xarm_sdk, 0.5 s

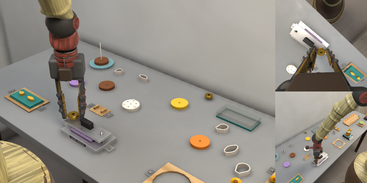R 440 224 63, -1 0 -100, -70 72 1, 37. Base. Camera -143 -642 737, 60 61 -51, 70 -71 -3
arm.set_servo_cartesian([440.1, 223.8, 62.6, 179.6, -0.2, -135.9])
arm.set_gripper_position(241)
base.move(0.0, 0.0, 0.0)

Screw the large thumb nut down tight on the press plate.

arm.set_servo_cartesian([440.2, 224.2, 64.2, 179.6, -0.1, -84.8])
